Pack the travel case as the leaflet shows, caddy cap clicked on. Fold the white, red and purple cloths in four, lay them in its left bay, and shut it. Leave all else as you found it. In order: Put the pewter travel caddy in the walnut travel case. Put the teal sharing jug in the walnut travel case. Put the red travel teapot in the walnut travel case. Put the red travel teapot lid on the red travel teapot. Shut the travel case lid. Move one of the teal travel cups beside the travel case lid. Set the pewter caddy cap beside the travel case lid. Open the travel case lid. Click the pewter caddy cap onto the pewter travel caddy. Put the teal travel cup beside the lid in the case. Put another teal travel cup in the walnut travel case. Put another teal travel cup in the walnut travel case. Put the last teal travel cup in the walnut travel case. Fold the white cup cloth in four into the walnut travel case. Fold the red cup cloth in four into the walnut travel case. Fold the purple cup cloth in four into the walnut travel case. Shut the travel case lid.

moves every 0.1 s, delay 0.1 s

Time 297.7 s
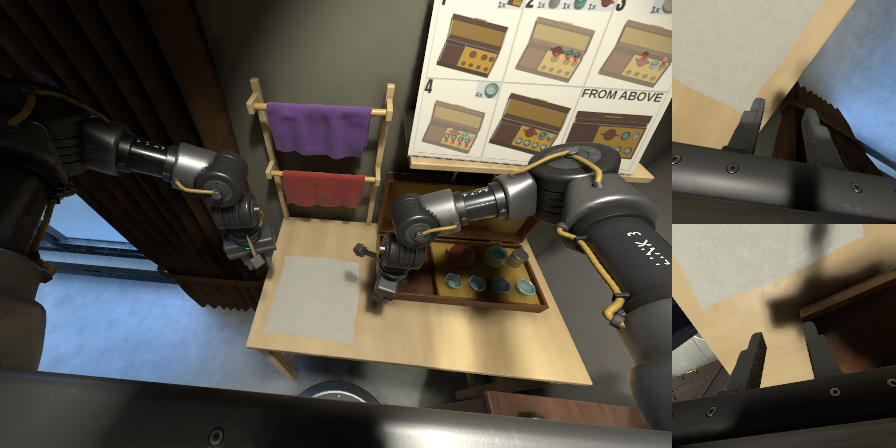C551 R528662323491600504528499596040e588563323 L449648335500600500405500470040e398545329 E505552

R486500503500495500500e483497504 L506513500500480500500
R487500504500495500500e485499503 L506513499500480500500
R487500504500495499500 L505512499500480500500
R487500504500496500500 L505511499500480500500
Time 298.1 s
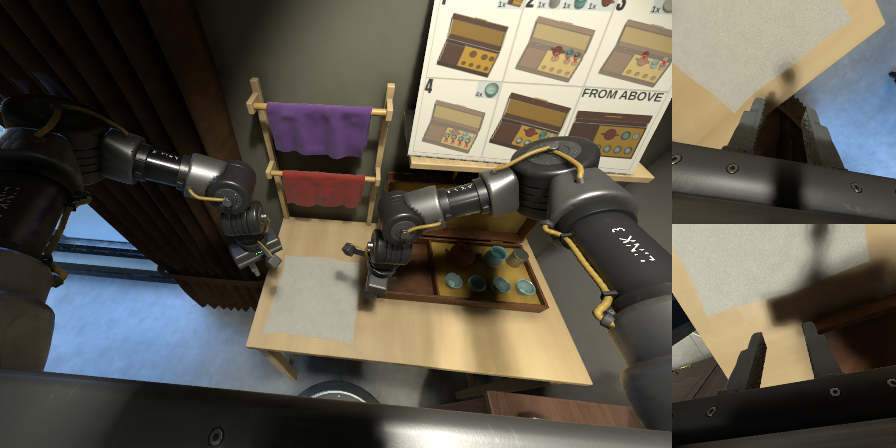C551 R522662325492600502521499598040e581562325 L451654334500600500417500445040e400550330 E505552

R489501503500496500500 L504510499501480500500e504509501
R490500503500496500500 L504510499501481500500e504508501
R491500503500496499500 L504509500500481500500e503507501
R491501503500497499500 L504509499500480500500
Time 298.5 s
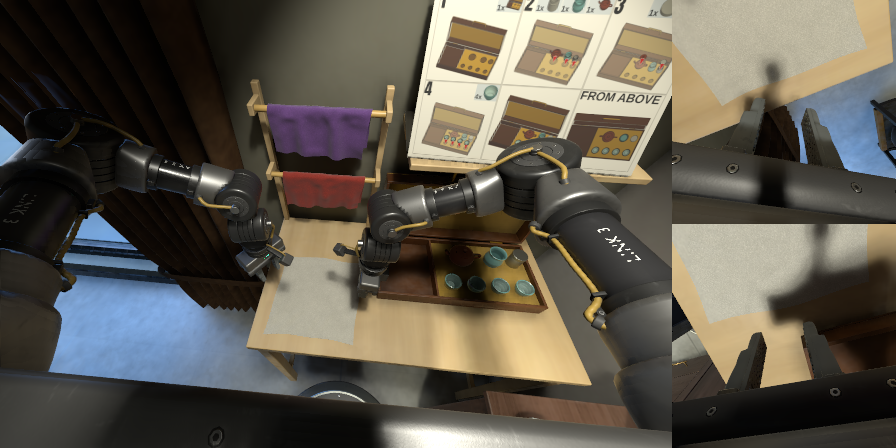C551 R518663326492600502515499599040e576563325 L453659334500600500435500424040e402555331 E505552

R492500503500497500500 L503507499500480500500
R493499502 L503506500500480500500
R495500502500498500500 L503505500500480500500
R496500501 L502504499500480500500
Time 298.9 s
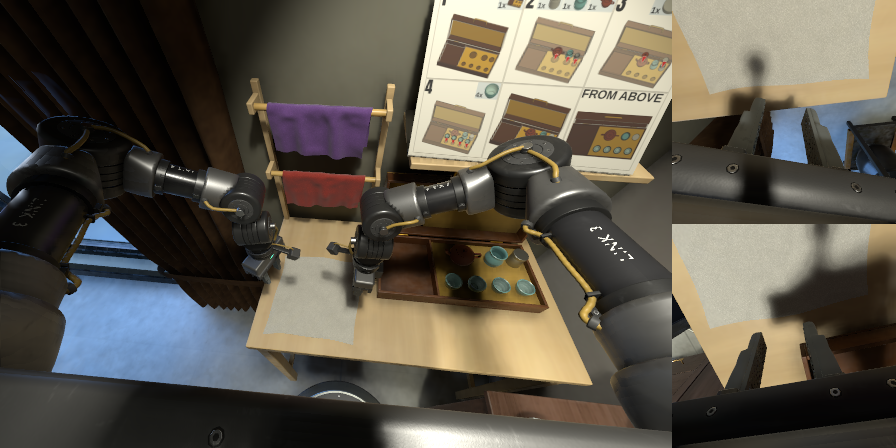C551 R514662327492600501511499599040e573563326 L454661334500600500460500408040e403558331 E505552

R497500501500499500500 L501502499500481500500
R498500501500499500500 L500502500500481500500
L501501500501485500500
R500500500 L500501500501492500500
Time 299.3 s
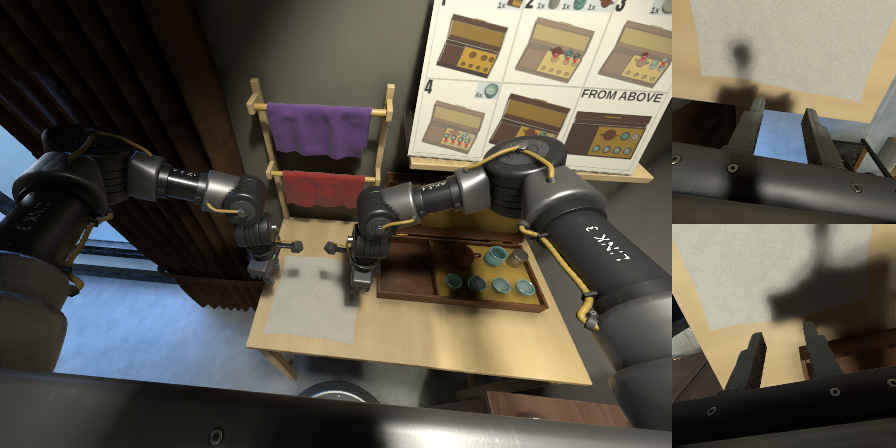C551 R513662328493600501510500600040e571563326 L454663334500600500486500401040e403561330 E505552

hold
hold
hold
R500512500500500498500 L501511499
R500523499500500497500 L503522499e508512501
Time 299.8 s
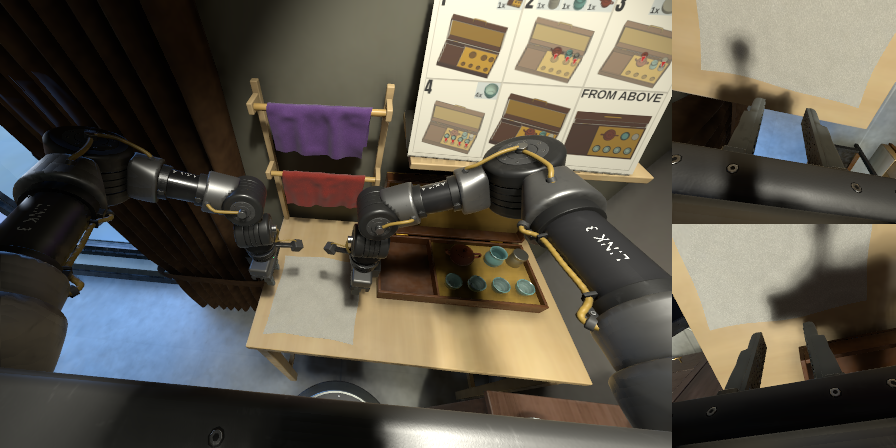C551 R513662328493600501509500600040e571563326 L454663334500600500491500400040e403562330 E505552

R500530499499500497500 L503529499e509518500
R501529500499500497500 L503529500500500500500
R501530499500500497500 L503529499
R500528499500500497500 L503527499
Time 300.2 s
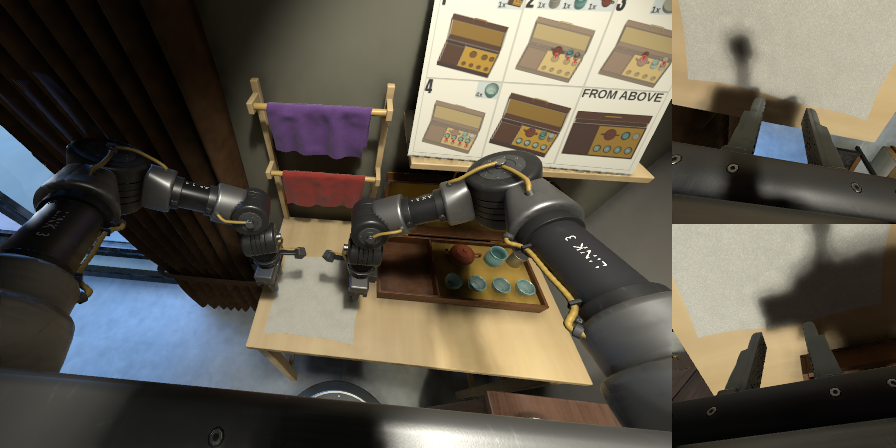C551 R513673327497600500509500600040e566570325 L455673334500600500490500400040e406568330 E505552

R500522499 L502522499
R500516500 L501517499
R501514500 L500513500
R500513500 L500512500
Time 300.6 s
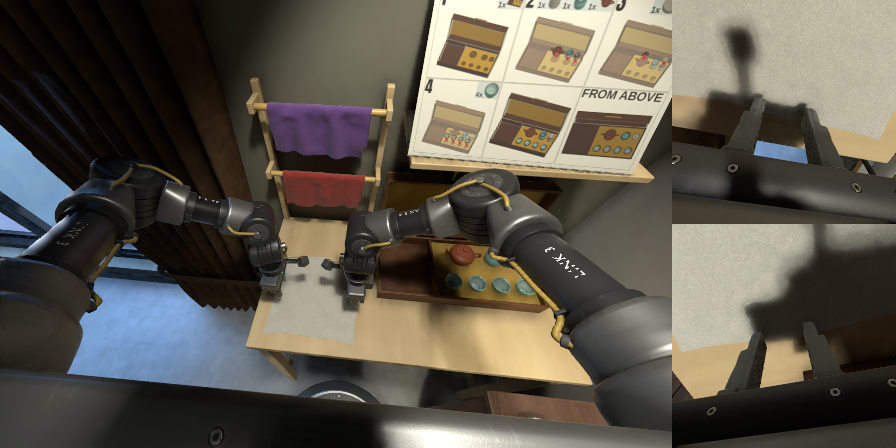C551 R513682327500600500509500600040e563577323 L456682334500600500490500400040e408575329 E505552

R500510500 L500509500
R500506500 L500507499
R500504500e497500500 L500505500
R500504500 L500504500
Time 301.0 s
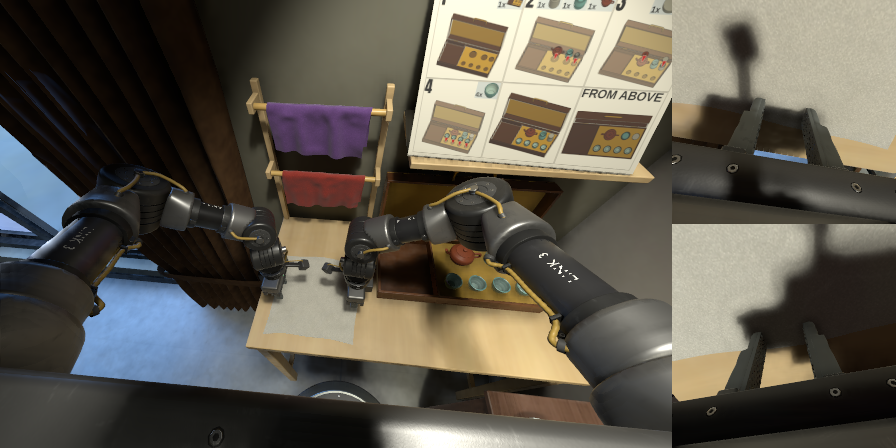C551 R513687327500600500509500600040e562580322 L456686334500600500491500400040e409578328 E505552

L500503500
hold
hold
R500502500500500500497 L500502500500500500497
hold
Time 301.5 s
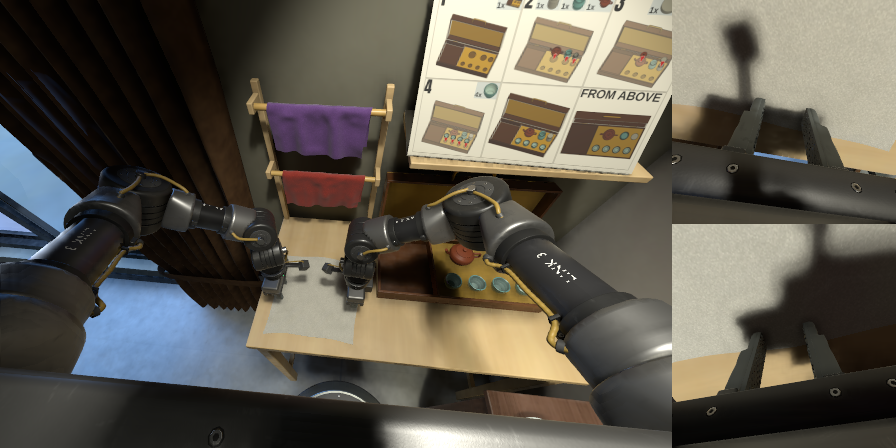C551 R513687328500600500509500600040e561580322 L456687334500600500491500400040e409579329 E505552

hold
R500502500500500500497 L500502500500500500497
hold
R500502500500500500497 L500502500500500500497
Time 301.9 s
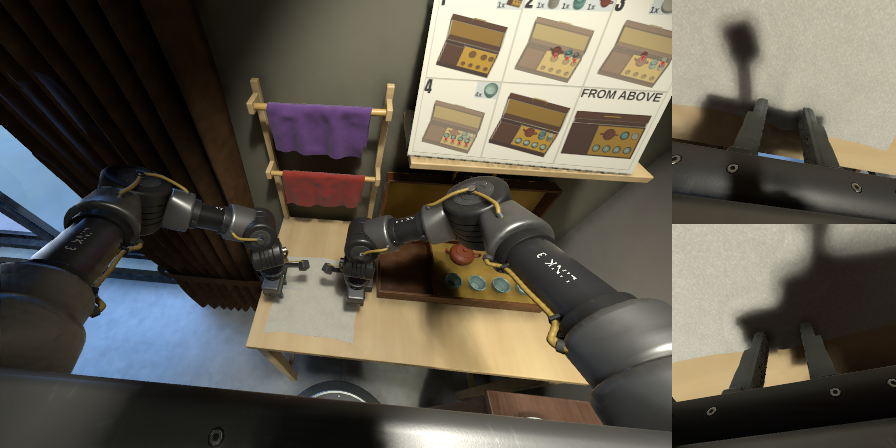C551 R513687328500600500509500600034e561580322 L456687334500600500491500400034e409579329 E505552

hold
R500502500500500500497 L500502500500500500497
hold
R500502500500500500497 L500502500500500500497
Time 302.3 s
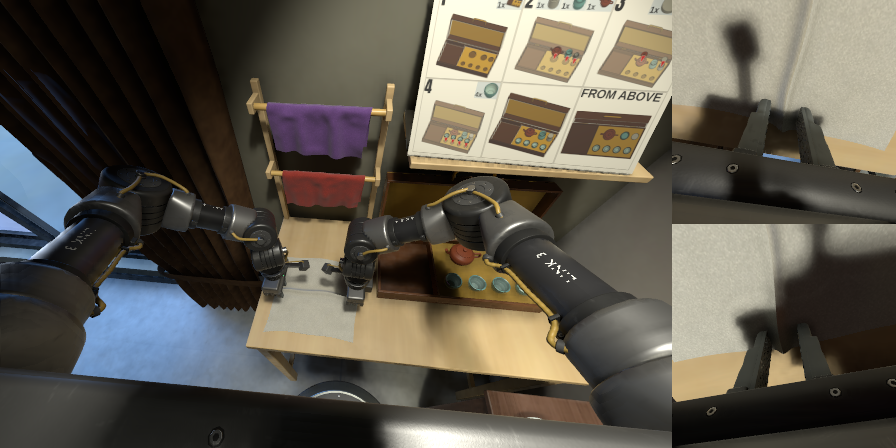C551 R513687328500600500509500600029e561580322 L456687334499600500491500400028e409579329 E505552

hold
R500502500500500500497 L500502500500500500497
hold
R500502500500500500497 L500502500500500499497
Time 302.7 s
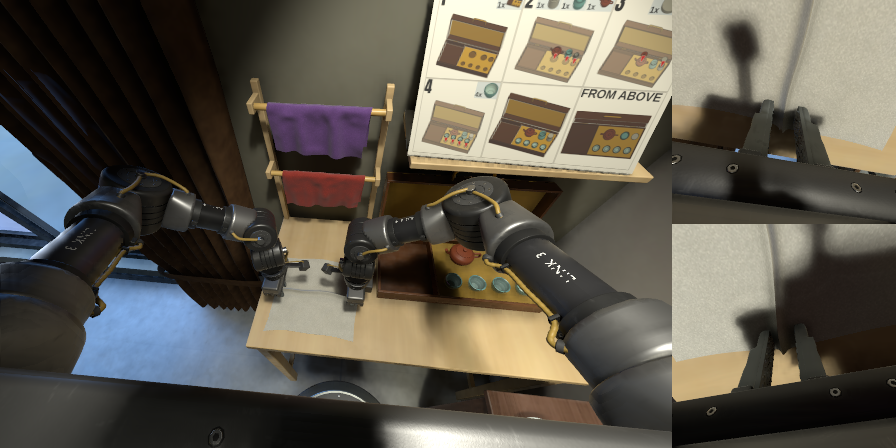C551 R513687328500600501509499600023e561580322 L456687334499600500491500400023e409579329 E505552

hold
R500502500500500500497 L500502500500500500497
hold
R500502501500500500497 L500502501500500500497
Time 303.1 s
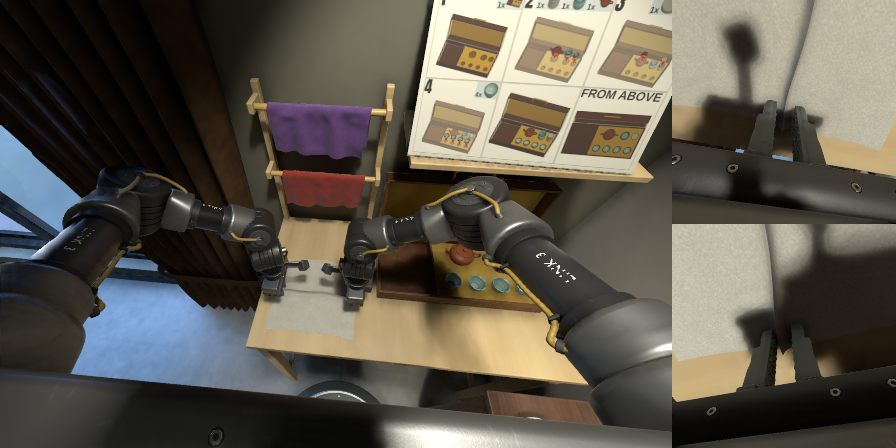C551 R513687328500600501509499600017e561580322 L456687334500600500491500400017e409579328 E505552

hold
R500502500500501500497 L500502500500500500497
hold
R501502500500500501497 L500502500499500500497
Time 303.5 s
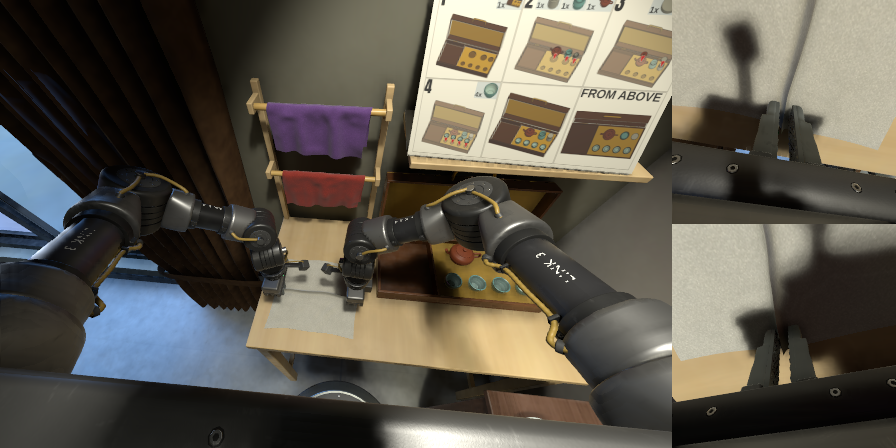C551 R513687328500600501509499600012e561580322 L456687334500600501491501400011e409579329 E505552

hold
R501502500500500500497 L500502500500500500497
L500501500
R500499501 L500499500500501500500
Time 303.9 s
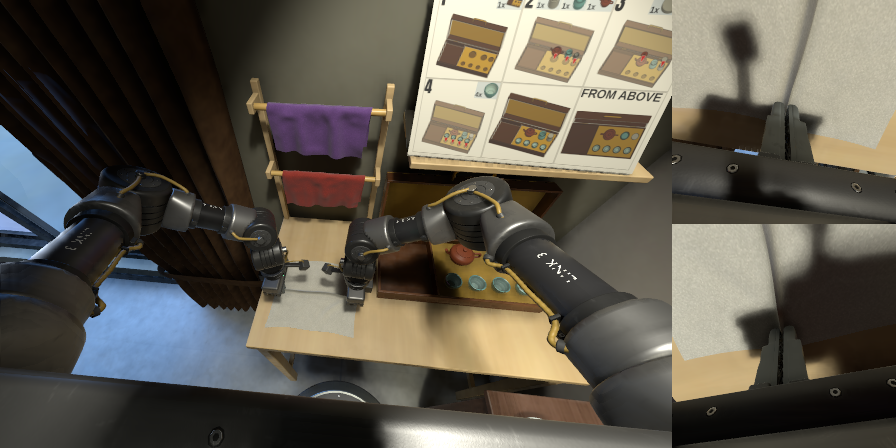C551 R513687328499600501509499600002e561580322 L456687334500600500491500400002e409579328 E505552

R500496500500501500500 L500496500
R500494500 L500493500
R500492500500501500500 L501491500500501500500e500491503
R500488499 L501488500501501500500
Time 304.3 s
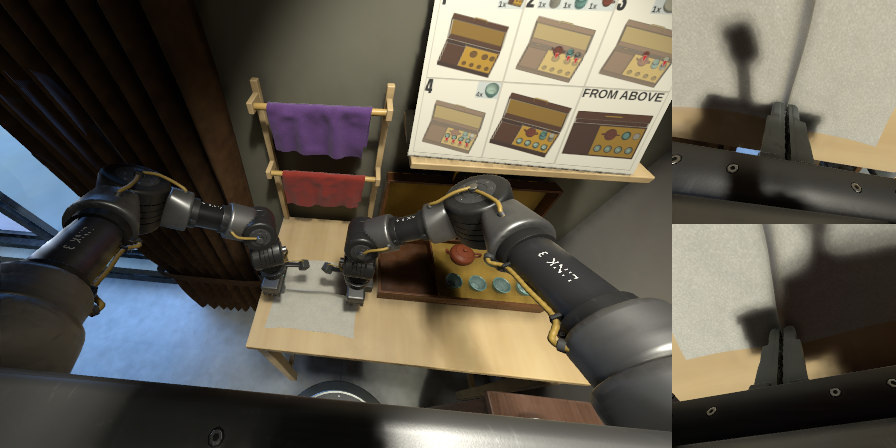C551 R513686327500600501510499599002e562579322 L456685333500600500490500401002e409578328 E505552

R500483499501500501500 L501484500
R500481500502500501500 L500482500502500500500
R500481500502500501500 L500481500
R500481500502500501500 L500481500502500500500
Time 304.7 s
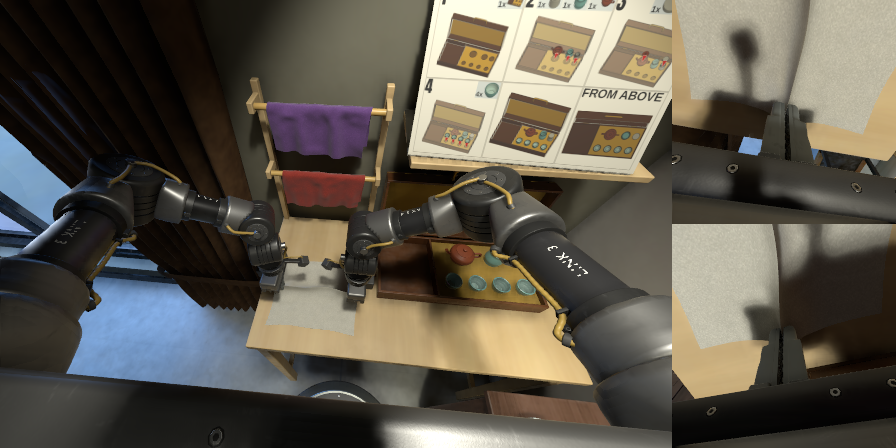C551 R513679327499600502511498599002e564575324 L457679334500600502489502401002e408573329 E505552

R500481500502500502500 L500481500502500499500
R500481500502500502500 L500481499502500499500
R500481500502500501500e504485503 L500481500502500500500
R500481499502500501500e502484503 L501481500
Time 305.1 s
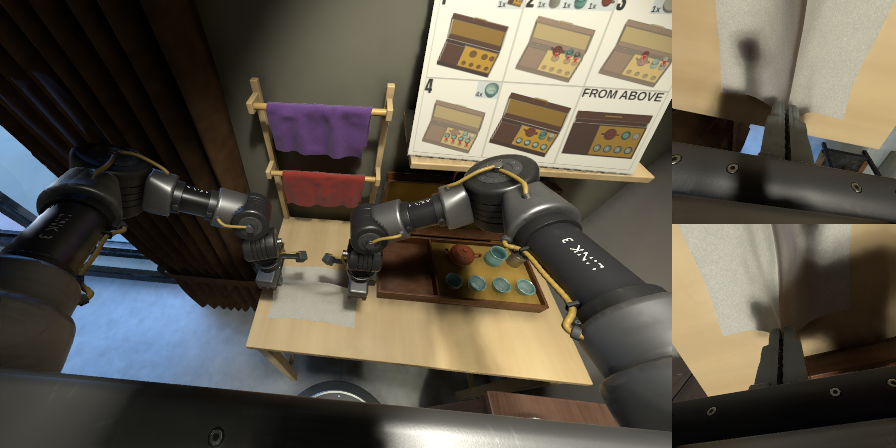C551 R513671327497600505511495599002e567570325 L456671334501600505489505401002e405568330 E505552

R500482500502501501500 L501481501502501500500
R501483500502501501500 L501483502502501500500
R501484501502502500500 L502484504502502500500
R501485500502502500500 L502485505502502500500e500487502
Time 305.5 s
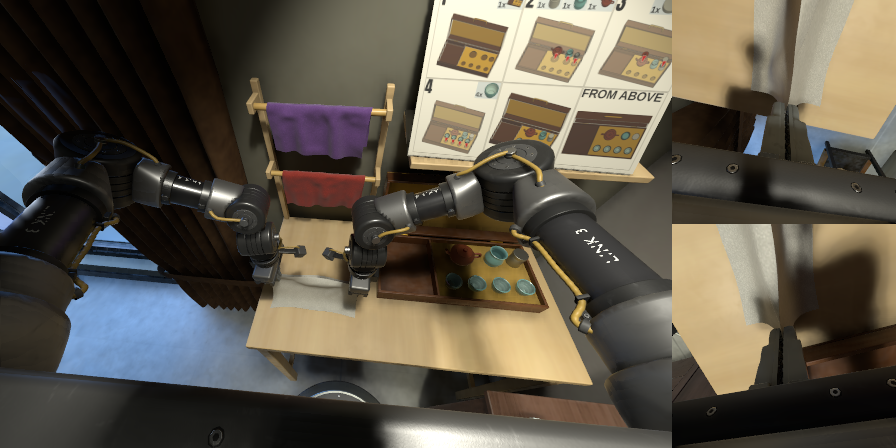C551 R513664327495600508512492599002e569564326 L457664334501600507488508401002e404563331 E505552

R502485500503502500500 L502485506503503500500e501487502
R502484501503502501500 L503485505503503499500e499485502
R502486501502503501500 L503486504502502499500e499488501
R501491500 L502490503501501500500e500492501
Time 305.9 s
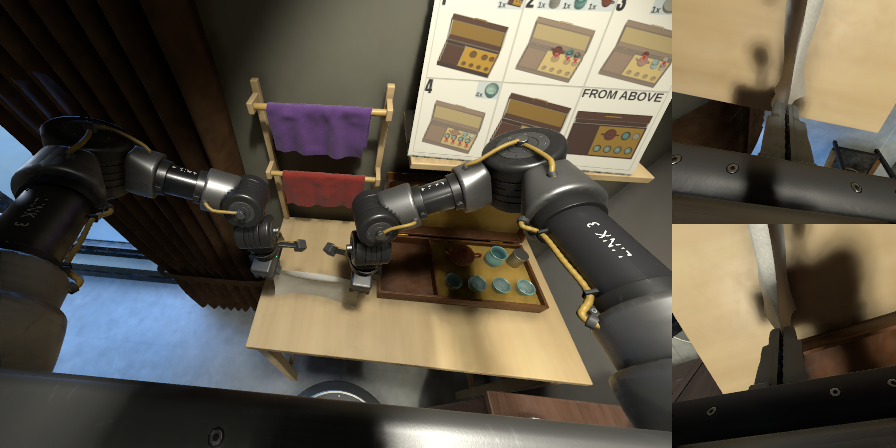C551 R514658327495599512514489598002e570559326 L458658336502599511485511402002e404557331 E505552

R500496500
hold
hold
hold
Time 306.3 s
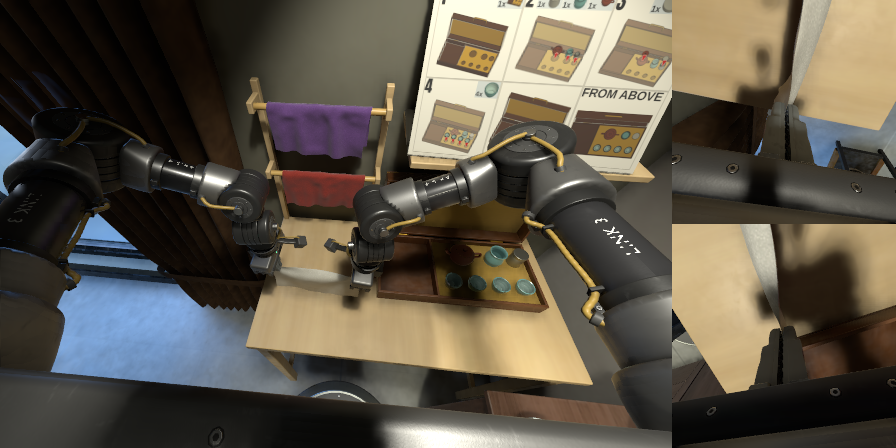C551 R514655328495599513516488598002e570558327 L458655337502599512484512402002e404555331 E505552

L500500500
hold
hold
hold
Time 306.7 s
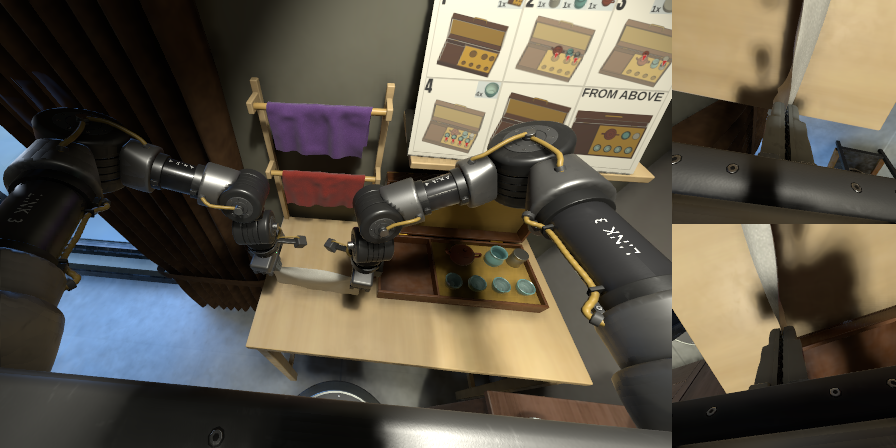C551 R514655328495599513516488598002e570558327 L458655337502599512484512402002e404555331 E505552

hold
hold
hold
hold
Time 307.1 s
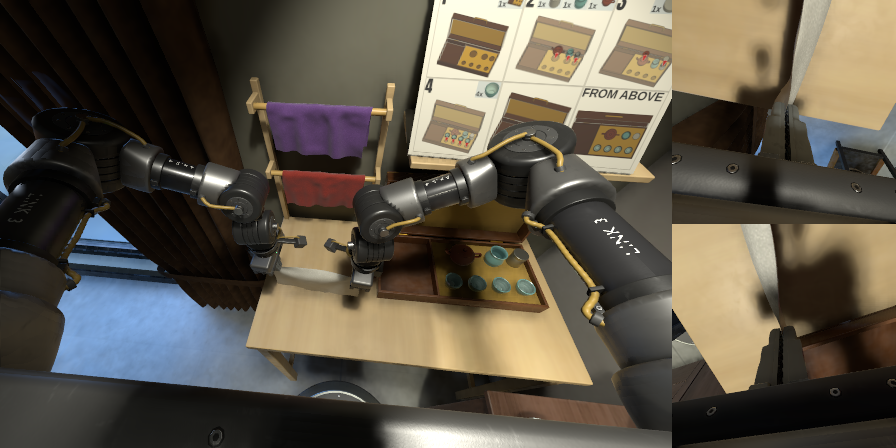C551 R514655328495599513516488598002e570558327 L458655337502599512484512402002e405556331 E505552

hold
hold
hold
hold
